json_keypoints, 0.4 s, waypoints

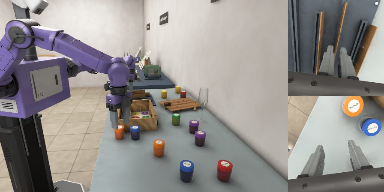R 581 -140 108, 0 0 -100, 40 92 0, 51. L 403 489 61, -1 0 -100, -36 93 0, 14. Base. Camera 857 -769 434, -26 92 -30, 96 27 -1
{"right": {"points": [580.5, -139.7, 228.5, 566.5, -172.7, 108.5, 595.2, -107.5, 108.4]}, "left": {"points": [403.4, 489.5, 180.6, 396.5, 505.0, 60.6, 408.9, 473.3, 60.6]}, "base": [0.0, 0.0, 0.000]}

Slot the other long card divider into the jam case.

{"right": {"points": [580.4, -140.1, 228.5, 566.4, -172.9, 108.5, 595.0, -107.8, 108.4]}, "left": {"points": [422.5, 497.9, 154.7, 416.8, 513.8, 34.7, 429.2, 482.1, 34.8]}}
